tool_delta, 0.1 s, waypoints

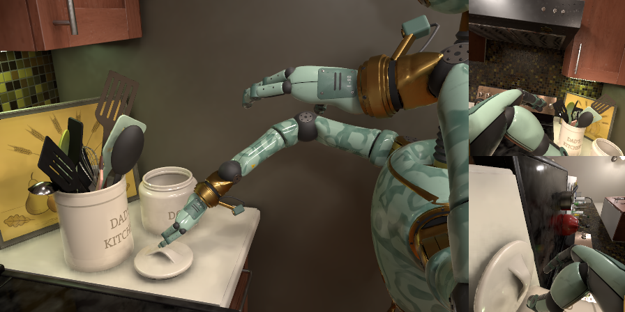R -152 474 729, -64 73 23, -36 -3 -93, 27, tips 13 12 104, 13 67 105, 6 36 62. L 65 111 484, -31 50 81, 95 23 22, 81, tips 13 10 103, 18 -89 104, 3 -89 105. Camera 548, 0 36 93, 100 1 0

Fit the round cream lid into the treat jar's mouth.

R513503534500500500499t500500500i500500500m500500500 L500499500500500500500
